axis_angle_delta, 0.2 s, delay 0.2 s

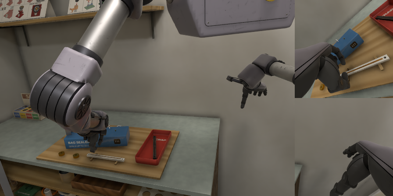R 304 -285 172, 33 -8 -94, 55 -79 26, 96, tips 15 -12 123, 26 105 124, 5 106 125, -16 106 122, -40 102 103. L 261 427 83, 12 10 -99, -96 28 -9, 10, tips 15 -29 108, 22 -63 109, 5 -43 74, -11 -40 66, -27 -38 60. Base. Camera -562 318 570, 93 -14 -34, -18 -98 -9

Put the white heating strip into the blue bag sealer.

right position: 0.0 0.0 0.0
left position: 0.7 -1.8 -3.8; rotation: -0.60 0.80 0.01 7.7; gripper: 1.3; thumb: 0.0 0.1 0.0; index: 0.0 -0.2 0.0; middle: 0.0 0.0 -0.1; ring: 0.0 0.0 -0.1; little: 0.0 0.0 0.0
base: 0.0 0.0 0.0
